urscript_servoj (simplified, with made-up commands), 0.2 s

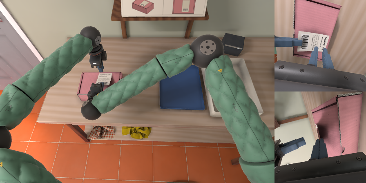R joints 113 0 -112 101 53 -97 31, 780 194 112, 84 -30 -45, -42 15 -89, 0. L joints 117 35 -111 89 111 -85 -61, 853 171 155, 0 0 -100, 94 -34 0, 14. Torso joints 452. Base. Camera 245 154 856, 50 -14 -86, -33 -94 -3
right: servoj([1.9776, 0.0024, -1.9473, 1.7567, 0.9319, -1.6878, 0.5439])
right: rq_move(255)
left: servoj([2.0404, 0.6101, -1.9435, 1.5583, 1.9450, -1.4868, -1.0591])
left: rq_move(223)
set_torso([0.452])
set_base([0.000, 0.000, 0.0000])

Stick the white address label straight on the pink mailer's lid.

right: servoj([1.9637, 0.0113, -1.9287, 1.7513, 0.9666, -1.6716, 0.5281])
right: rq_move(254)
left: servoj([2.0305, 0.6091, -1.9443, 1.5605, 1.9370, -1.4772, -1.0559])
set_base([0.000, 0.000, 0.0001])
